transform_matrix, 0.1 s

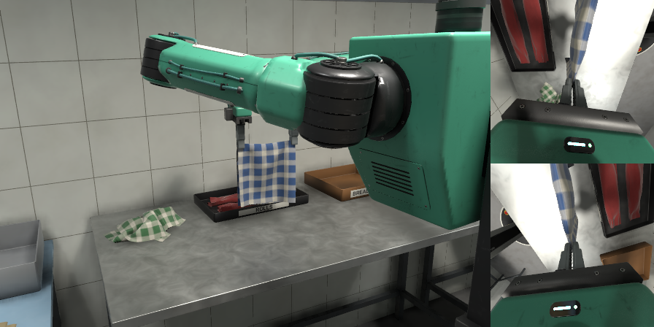R 625 -66 282, -1 -1 -100, 97 -25 -1, 4. L 671 98 282, 1 0 -100, -97 26 -1, 5. Base. Camera -421 677 567, 85 -46 -27, -48 -87 -3
right matrix: 0.255 0.967 -0.010 0.625 0.967 -0.255 -0.009 -0.066 -0.011 -0.007 -1.000 0.282; gripper: 0.004
left matrix: -0.261 -0.965 0.005 0.671 -0.965 0.261 0.000 0.098 -0.001 -0.005 -1.000 0.282; gripper: 0.005
base: 0.000 0.000 0.000

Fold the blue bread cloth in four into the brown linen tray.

right matrix: 0.117 0.993 -0.005 0.640 0.993 -0.117 -0.003 -0.073 -0.003 -0.005 -1.000 0.282; gripper: 0.005
left matrix: -0.125 -0.992 0.004 0.662 -0.992 0.125 0.000 0.096 -0.001 -0.004 -1.000 0.282
